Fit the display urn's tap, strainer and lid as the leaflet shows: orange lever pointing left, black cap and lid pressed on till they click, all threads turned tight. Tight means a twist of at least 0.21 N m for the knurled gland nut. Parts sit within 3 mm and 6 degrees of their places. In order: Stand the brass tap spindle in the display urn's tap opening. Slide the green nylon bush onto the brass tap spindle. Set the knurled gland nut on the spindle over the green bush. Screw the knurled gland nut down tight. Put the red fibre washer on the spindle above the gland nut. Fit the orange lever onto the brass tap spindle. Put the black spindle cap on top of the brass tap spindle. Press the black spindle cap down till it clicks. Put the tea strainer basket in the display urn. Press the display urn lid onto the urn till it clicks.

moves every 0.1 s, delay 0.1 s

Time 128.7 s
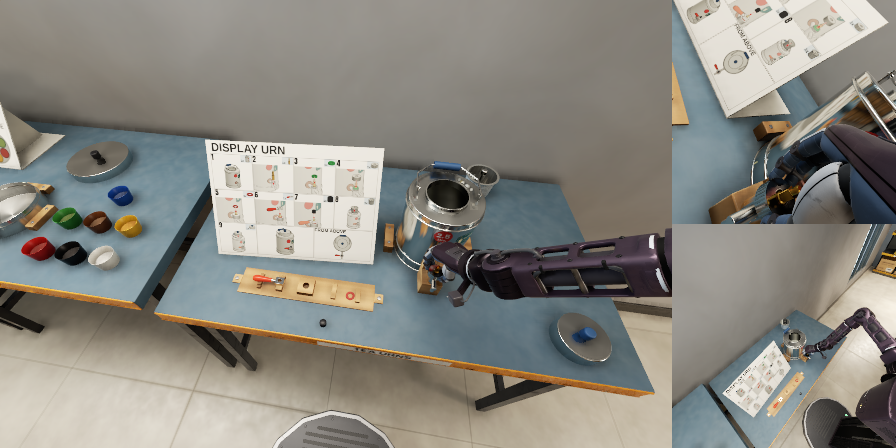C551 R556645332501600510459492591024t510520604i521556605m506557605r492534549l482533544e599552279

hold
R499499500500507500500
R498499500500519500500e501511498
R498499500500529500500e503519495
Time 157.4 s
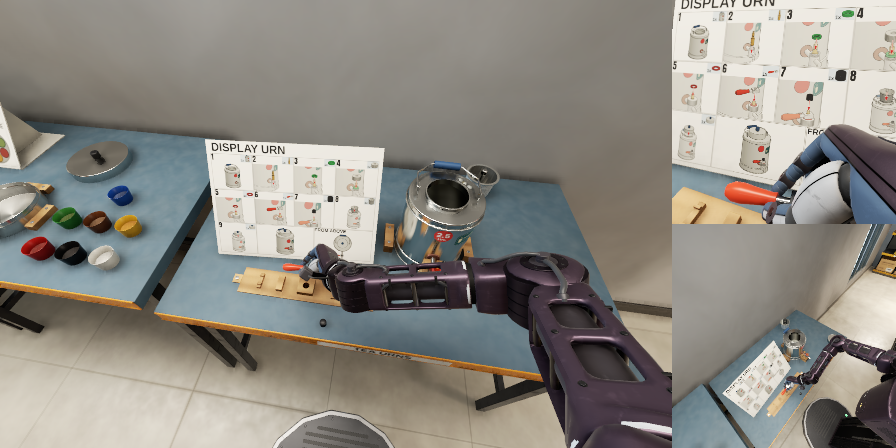C551 R484642334435576510516500599001t513528604i513548605m506537554r492533549l482533544e567587292

R549478495500499499500e545473485
R550479495500499498500e543472482
R552482496e541473478
R552485497e539475474
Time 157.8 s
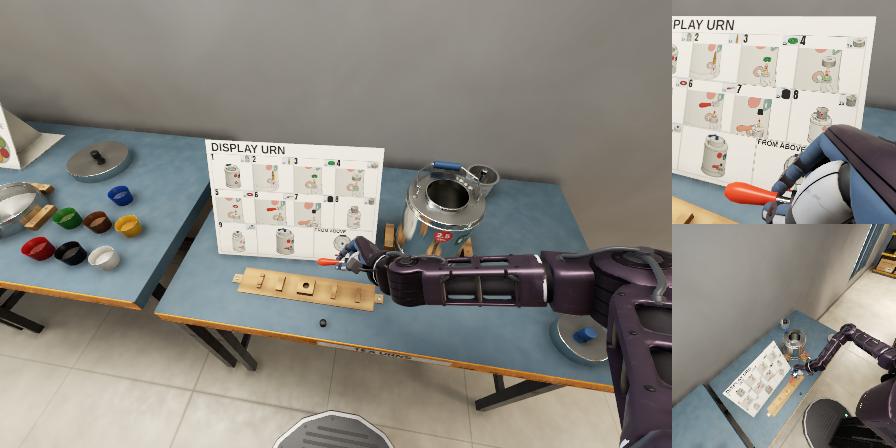C551 R505633332437577510515500599002t513528604i513548606m506538552r492534548l482534543e586576286

R552489499500500499500r500501499l500501499e535477472
R553493500e531480470
R554497502499500498500e526482471
R554500503e522482473
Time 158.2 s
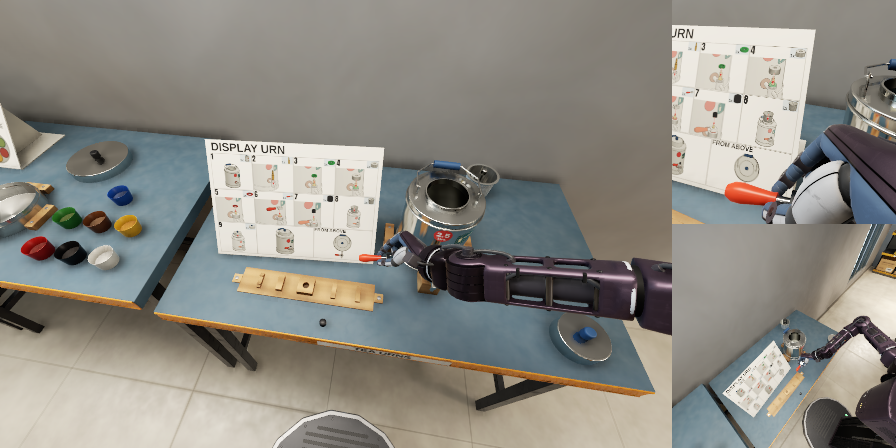C551 R527629332438578510515500599002t513528604i513548606m506538552r492535547l482535543e600566275

R551503503500499499500t502510497i502490496r500501500e517485477
R548505503500499499500
R535509501
R519512501
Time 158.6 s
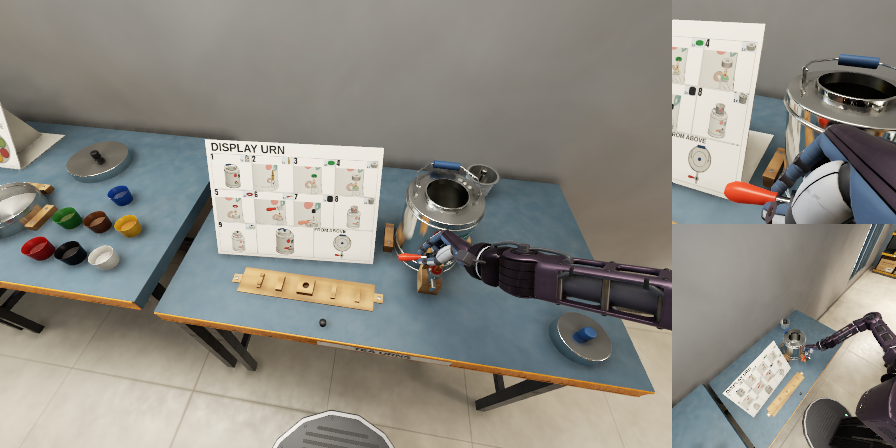C551 R547631333439579509514500599002t513528604i514548605m506538552r492535547l482535543e607560265

R507511500500500499500
hold
hold
hold
hold
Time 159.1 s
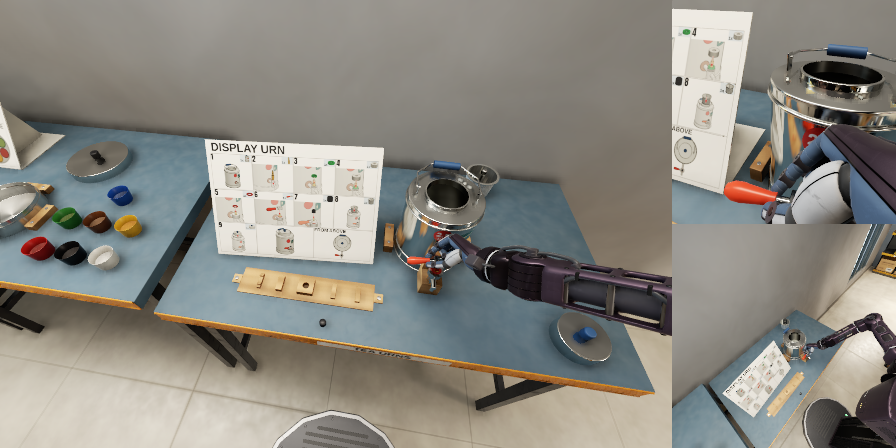C551 R551634333439579509514500599002t513528604i514548605m506538552r492535547l482535543e608562263

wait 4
R498499499
hold
hold
hold
R499501500501501503500
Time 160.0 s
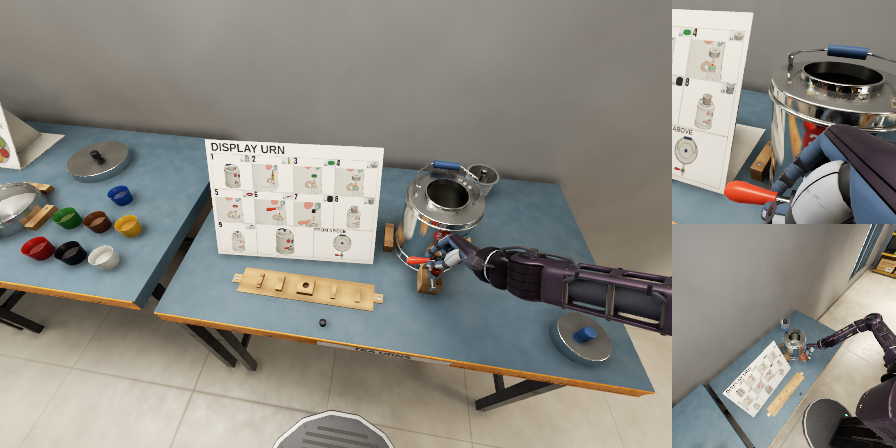C551 R550634333440579509514500599002t513528604i514548605m506538552r492535547l482535543e608562263

R500502500501501505500
R502504499501502506500
R501502499501501505500
R500502499501501503500
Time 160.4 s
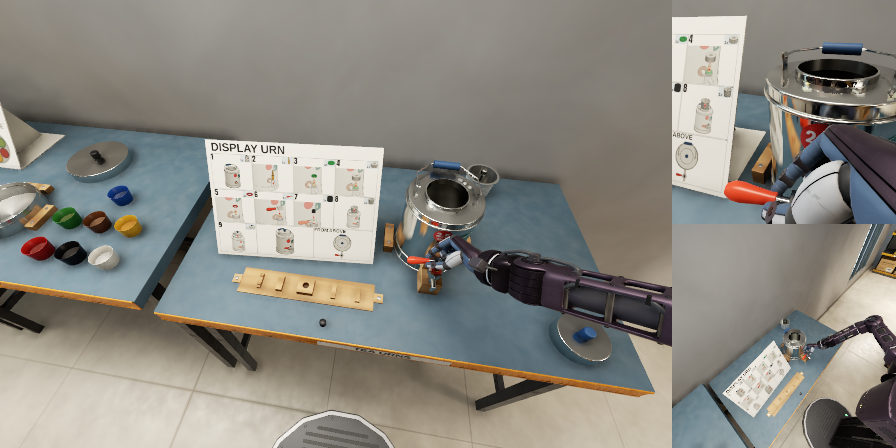C551 R551635333435575511516500599002t513528604i514548605m506538552r492535547l482535543e609566261

R499500499
hold
hold
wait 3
R499503500501499502500
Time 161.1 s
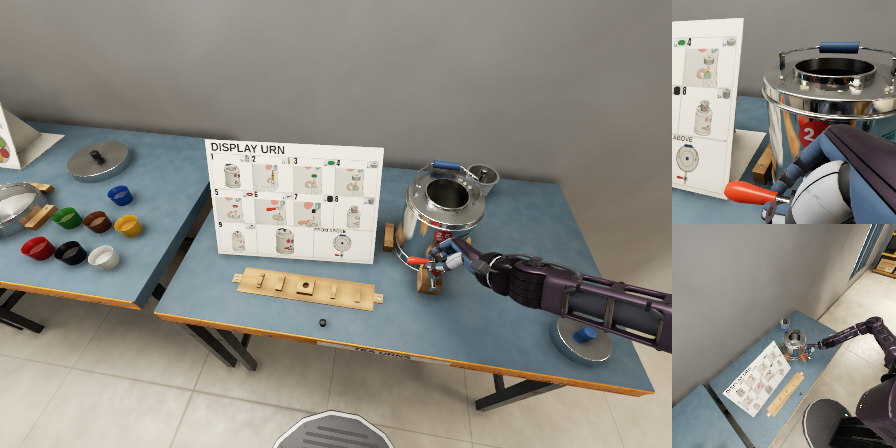C551 R551635333433574512516499599002t513528604i514548605m506538552r492535547l482535543e609568259

R500506499503499503500
R500510499
R501512499501500501500
R499512500
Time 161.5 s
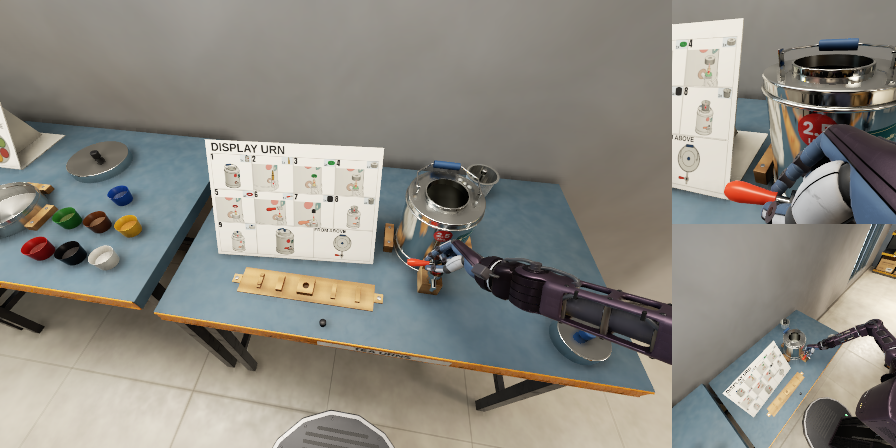C551 R551638333431572513515497599002t513528604i514548605m506538552r492535547l482535543e609572257

R499511500
hold
R499502499
hold
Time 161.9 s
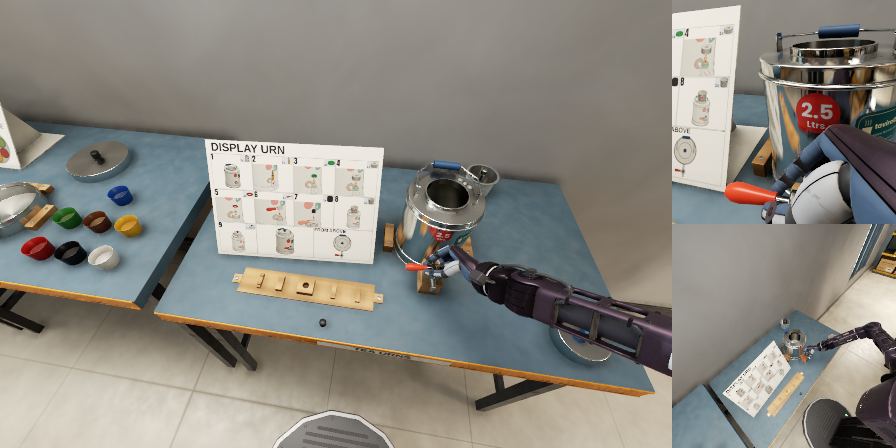C551 R551642333431571513515497599002t513528604i514548605m506538552r492535547l482535543e607576257

hold
hold
hold
R499499501500505500500
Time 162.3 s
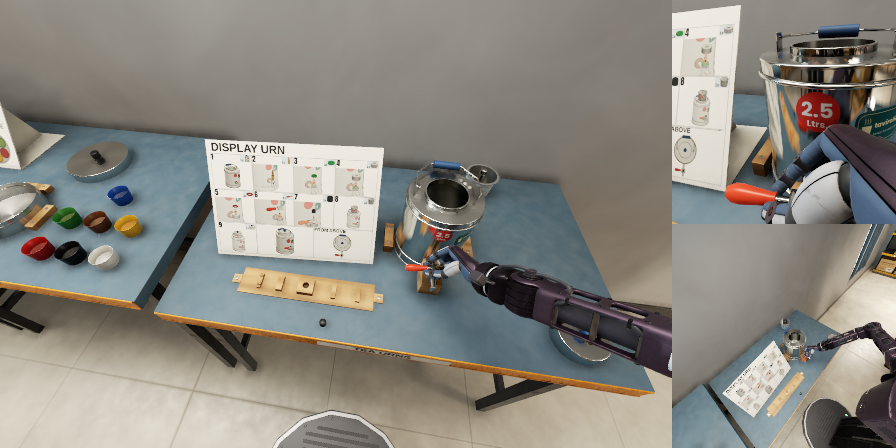C551 R551642333431571513515497599002t513528604i514548605m506538552r492535547l482535543e607576257

R499499501500510500500
R499499501500513500500
R499499501500512500500
R499500500500508500500
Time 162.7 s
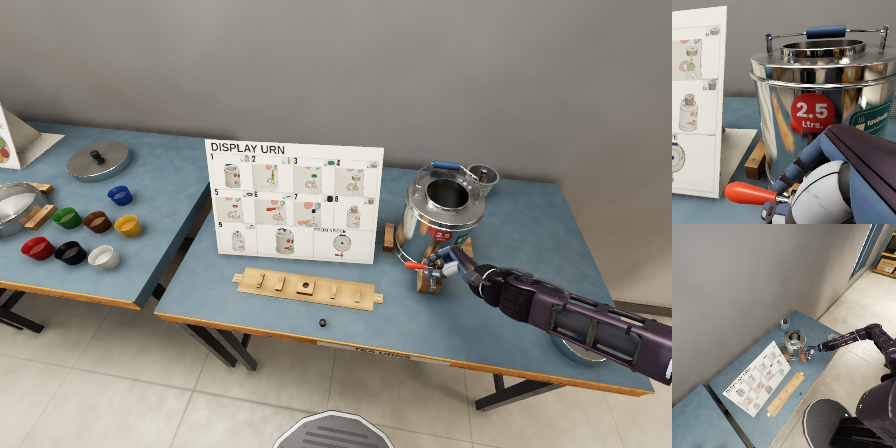C551 R551642333433571520526498596002t513528604i514548605m506538552r492535547l482535543e607579254

hold
R499500500501496499500
R499500499501491499500
R499499499500492500500
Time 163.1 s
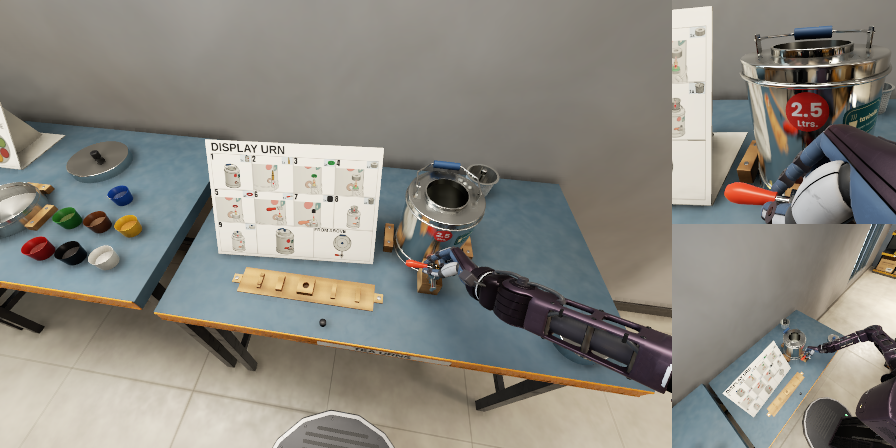C551 R551642334434571524531497595002t513528604i514548605m506538552r492535547l482535543e607580253

hold
hold
hold
Rt501505499i500495499
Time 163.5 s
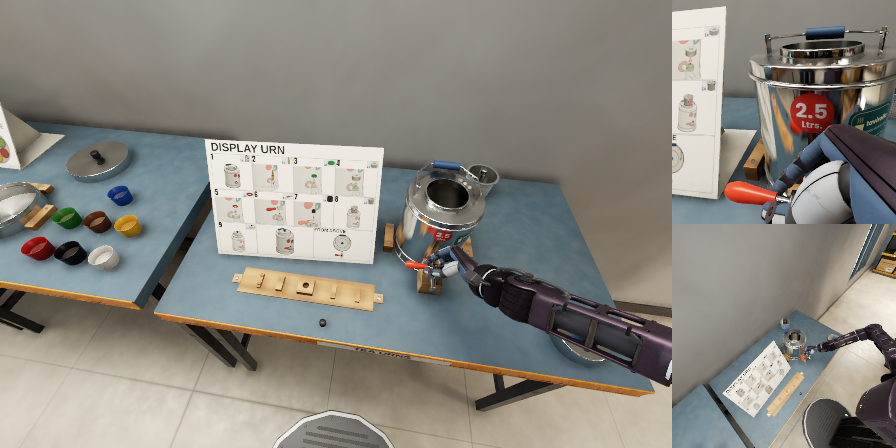C551 R551642333432571519524497597002t513528604i514548605m506538552r492535547l482535543e607578254

Rt501500500i500499500
Rt500498500i500502500
R500498499t500496500i500504500
R504491498t500492500i500509500m500500502r500500501l500500501
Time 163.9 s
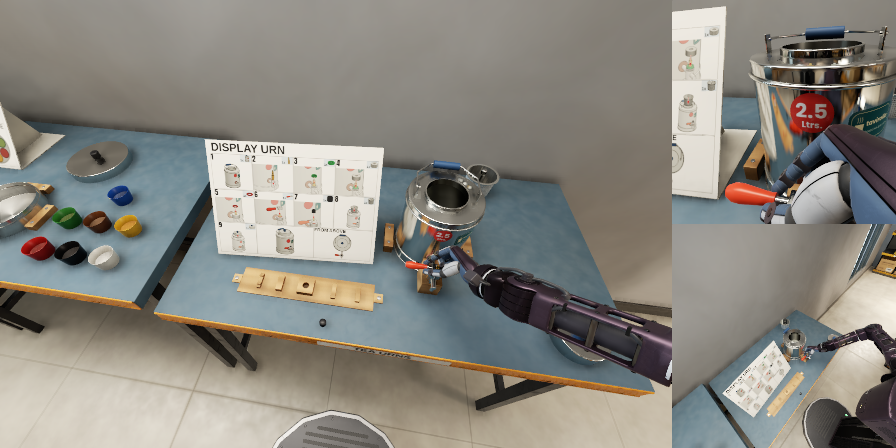C551 R551642333432571519524497597004t514527604i514549606m506538552r492535547l482535543e607578254

R510484495t499494500i499508500m500499506r500498503l500499504
R518482487t499497500m500499504r500499505
R523483480m500500505r500499503
R523486479m500500502l501498503
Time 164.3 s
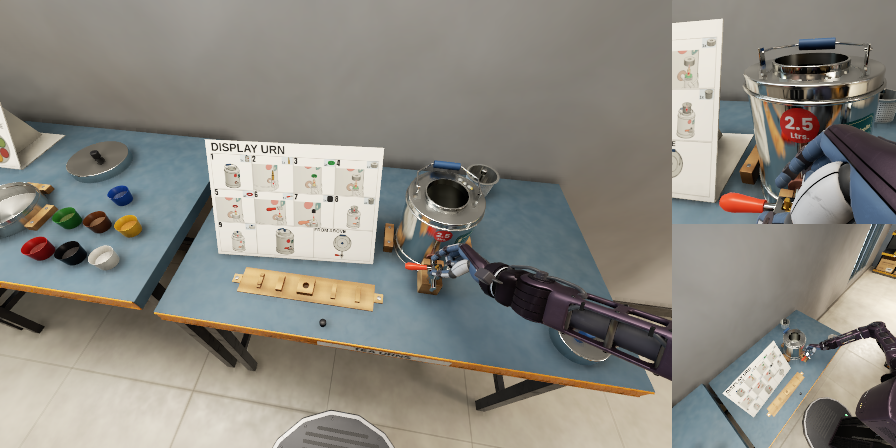C551 R555637331433571519524497597014t513520604i513558606m506537557r492534550l481534546e610573251

R518489482m500500502r500500502l501499503
R509494489m500500502
hold
Rm500500502r500500502l500500501
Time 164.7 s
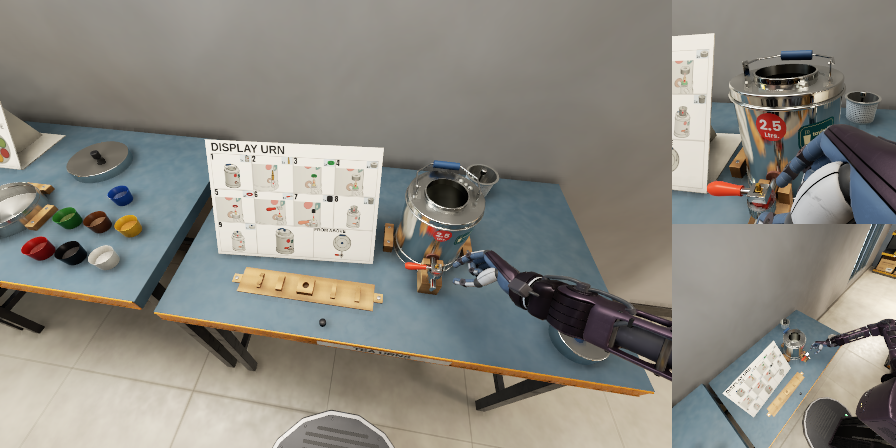C551 R563632324433571519525497597014t513520604i513558606m506537560r492534553l482532549e614568243

R499500501
Rm500500502
R497497494t500489500i500511500
R493491484499501499500t500487500i500513500
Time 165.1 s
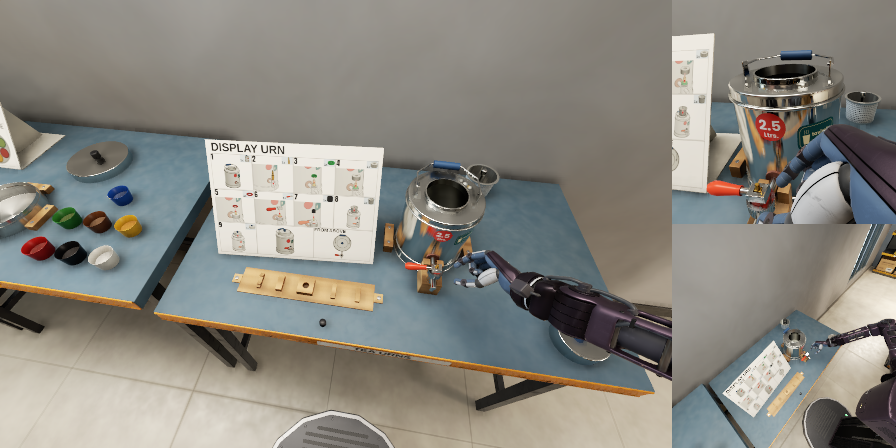C551 R563632324433571519524497597014t513520604i513558606m506537562r492534555l482532550e614568243

R484491476499502498500t500489500
R469496471499503498500e501501490
R457505474499504498500
R450513483499504498500
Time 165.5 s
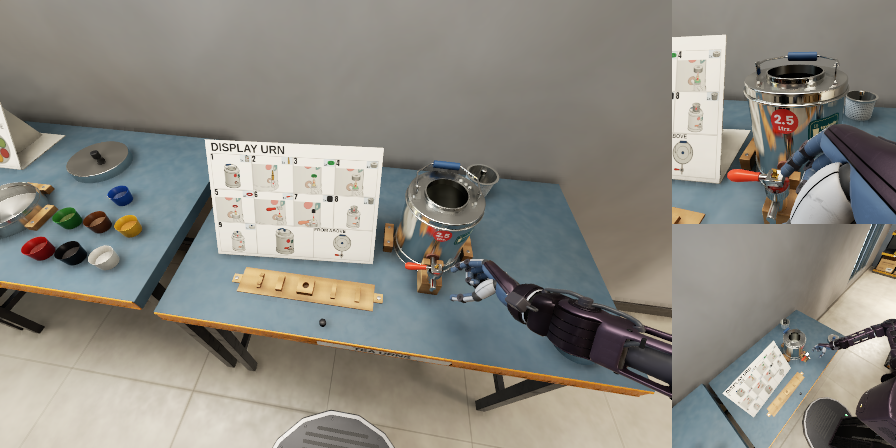C551 R557630316435573520527498596033t512508605i513571606m506537563r492534555l482532550e615567239

R448521491498504498500
R448525495498504498500
R448526497498504498500e474542530
R448526497499503497500e469541530
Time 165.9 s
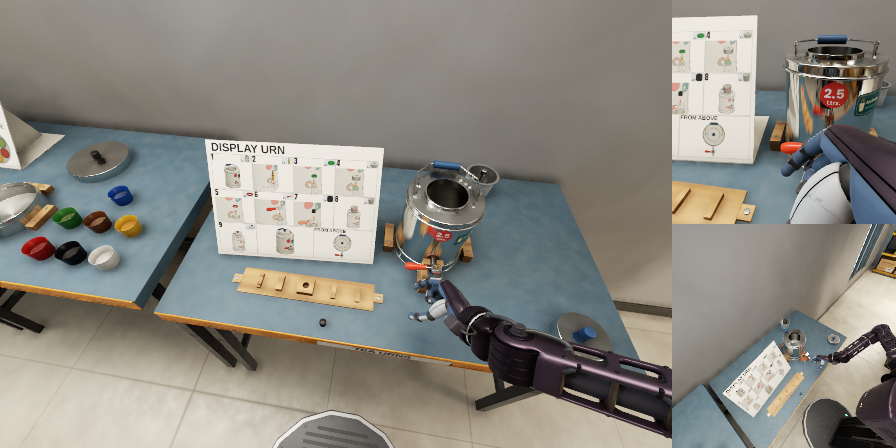C551 R537638310438575522533499595034t512507605i513571606m506537563r492534555l482532550e609580246

R448526497499503497500e464542527
R448526497499503498500e460542522
R450526497498503498500e457539518
R452525497498503498500e456534514
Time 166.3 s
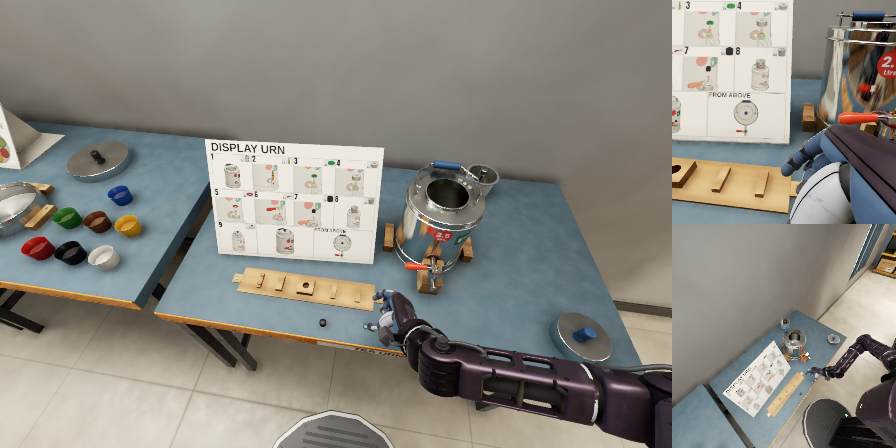C551 R516648310441577524537499593034t512507605i513571606m506537563r492534555l482532550e595597258

R458521497499503498500e459528511
R468516497500502498500
R480509499500501499500
R491504500
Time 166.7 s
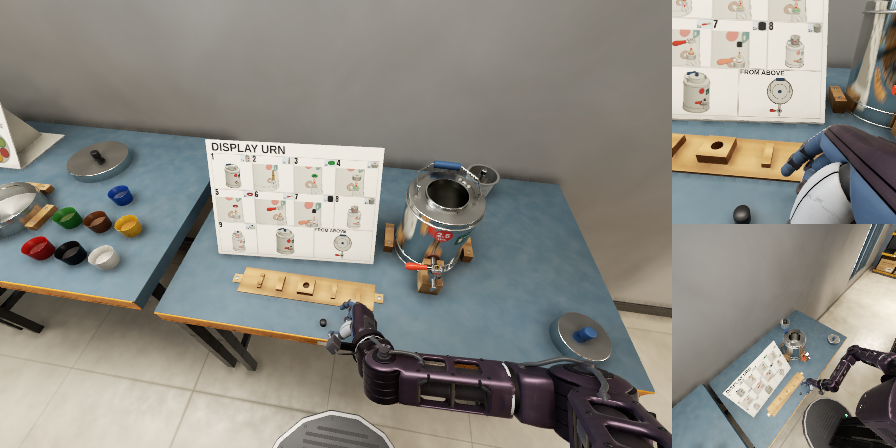C551 R500657308444579525540500591034t512507605i513571606m506537563r492534555l482532550e579609262

R498501500
hold
hold
hold
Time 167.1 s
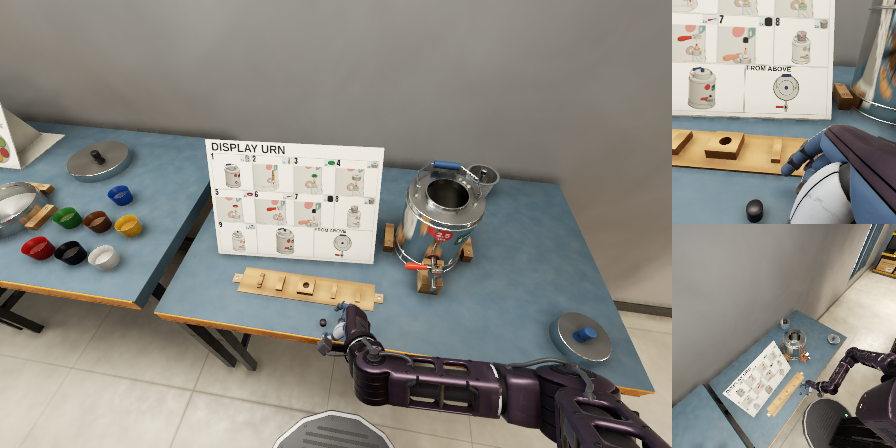C551 R498658308444579525541500591034t512507605i513571606m506537563r492534555l482532550e577610262

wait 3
R500501500
hold
R499500500
hold
R498501501t500506500i500496500
R493507502
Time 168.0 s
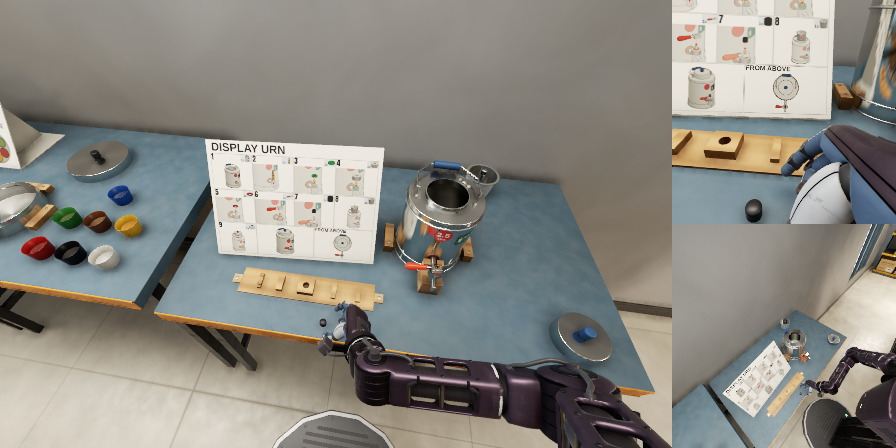C551 R498658308444579525541500591034t512507605i513571606m506537563r492534555l482532550e577610262

R488513504500501499500t500505500i500496500
R485515505t500504500i500495500
R488514504t500504500i500495500
R493509502t500504500i500494500
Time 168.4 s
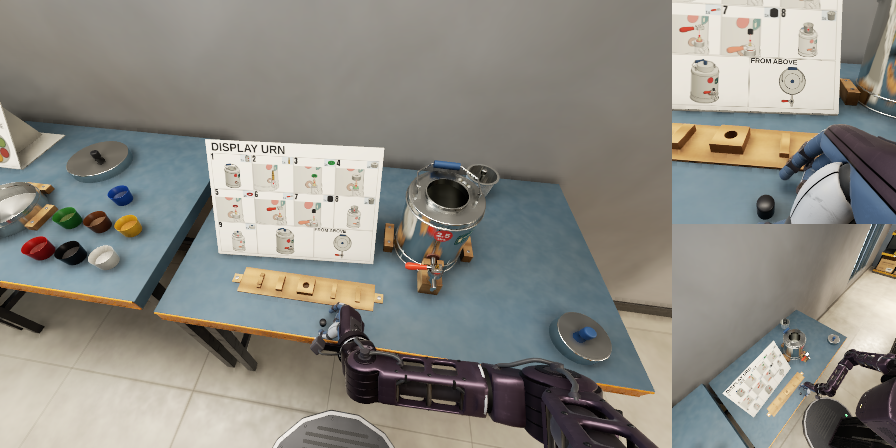C551 R494662310445580525541500591025t513513605i513566606m506537563r492534555l482532550e572613263

Rt500504500i500494500
Rt500504500i500494500
Rt500504500i500493500
Rt500505500i500493500
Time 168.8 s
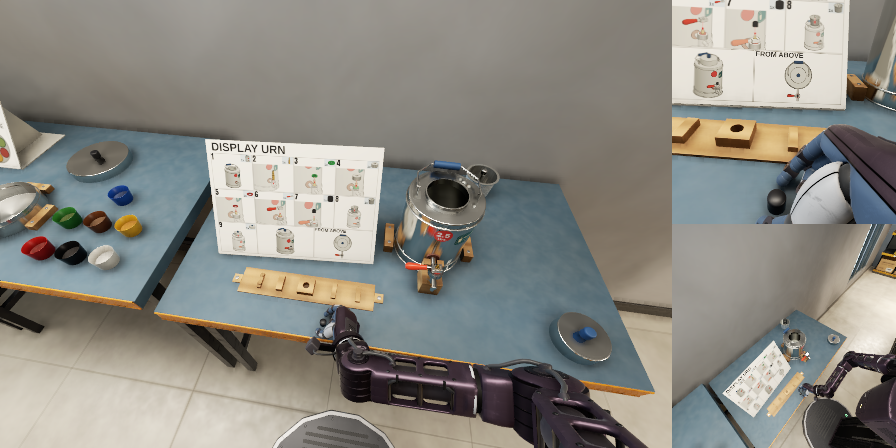C551 R493665311445580525541500591017t513518605i513558606m506537563r492534555l482532550e570614263

Rt500505500i500493500
Rt500505500i501493500
Rt500505500i501493500
Rt500501500
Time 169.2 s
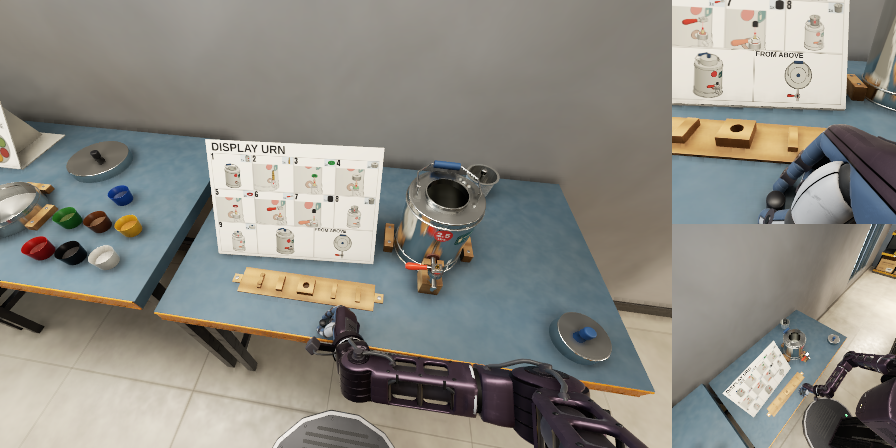C551 R493665311445580525541500591007t513523605i513550606m506537563r492534555l482532550e570614263

Rt500505498i501493497m500500499
Rt500509497i501491496m500500497r500500498l501500498
Rt501510497i501493497
Rt501511498i501492498m500500497r500500498l501500498
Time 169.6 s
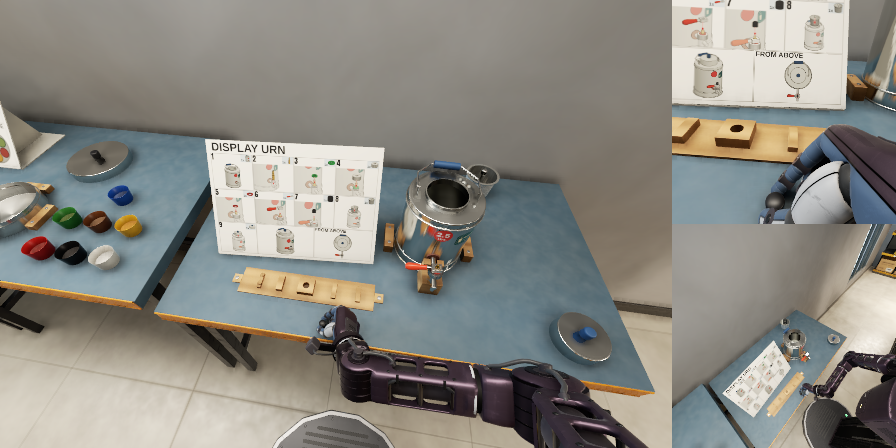C551 R493665311445580525541500591006t513523605i513547605m506537561r492534555l482532549e570614263

R499499500t501510498m500500497r500500498l500500498
R499494500r500500498l500500498e502496505
R500489500i502490497m500500497r500500498l500500498
R506485502
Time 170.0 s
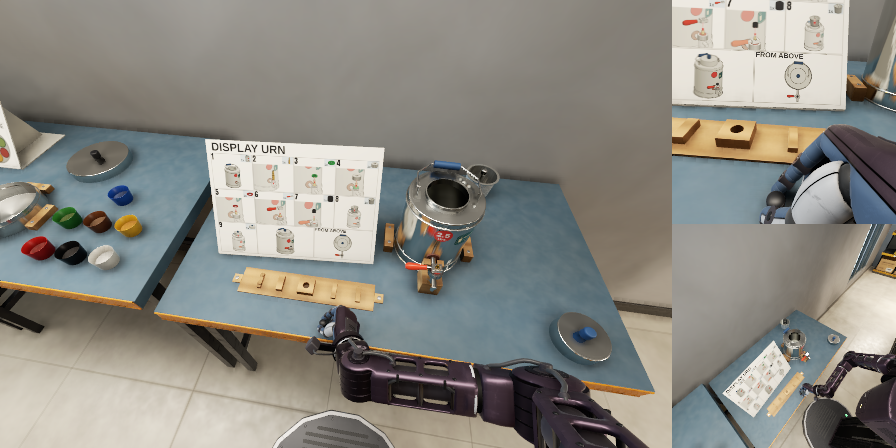C551 R493664311445580525541500591005t513525605i513548606m506537558r492534552l482532547e571613263

R513483505m500500498r500500498l500501499
R525478510500499500500
R535473513t501507498i500493497r499501499l500501499e535474503
R542468515t501506499i500494498e540468502
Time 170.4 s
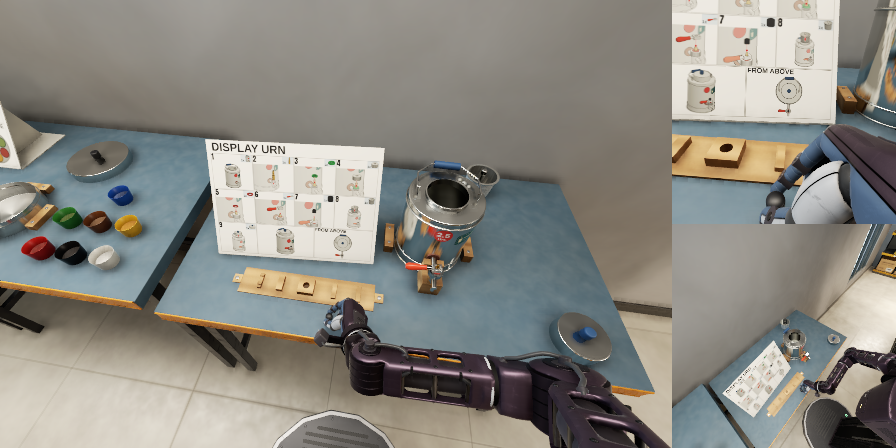C551 R498657312445580525541500591005t512525605i514548606m506537555r492534550l482533545e577609264

R545466516t502506499m500500501e541464499
R545466516t502507498r500500501l500500501
R545466516500499500500m500500502
R546467517
